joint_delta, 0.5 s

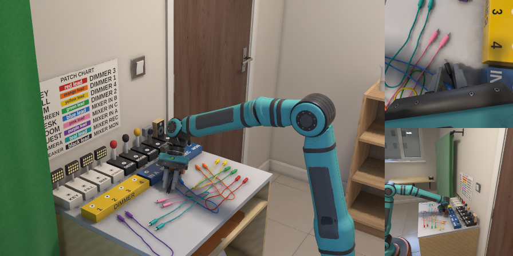R joints -25 11 104 34 79 63, 594 378 21, -38 43 -82, 75 66 0, 26. Camera -710 1126 949, 76 -50 -41, -54 -84 2

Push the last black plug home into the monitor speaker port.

R500501503500495498500
